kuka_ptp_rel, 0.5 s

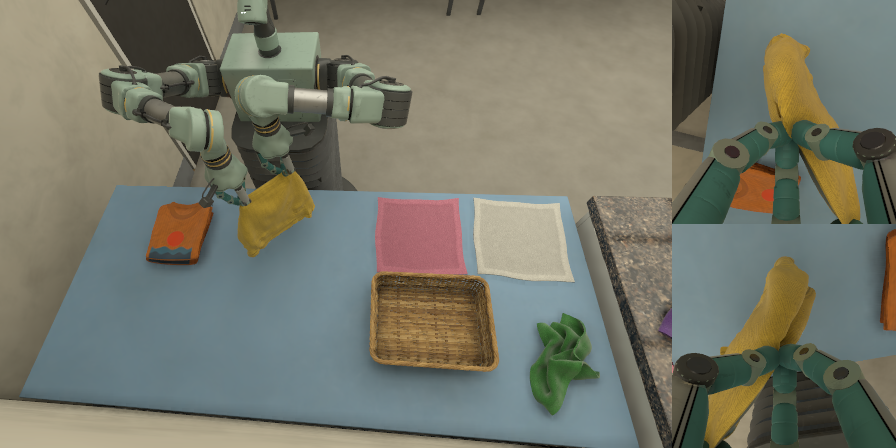R joints 125 10 -103 77 -93 113 -21, 493 -16 1104, 1 0 -100, -67 -74 0, 0, tips 0 -12 144, 6 -1 147, -3 3 146. L joints 119 25 -83 105 -104 126 88, 397 76 1104, 0 0 -100, 67 74 0, 0, tips 0 15 144, 4 1 148, -5 0 147. Torso joints 282. Base. Camera 968 315 1835, -49 -10 -87, -8 99 -7

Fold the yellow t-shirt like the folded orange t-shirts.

R: PTP_REL {A1 0.05, A2 0.17, A3 0.08, A4 0.21, A5 0.02, A6 -0.04, A7 0.66}
R: GRIP(43.2)
L: PTP_REL {A1 -0.03, A2 -0.11, A3 -0.01, A4 -0.03, A5 0.01, A6 -0.05, A7 -0.12}
L: GRIP(44.8)
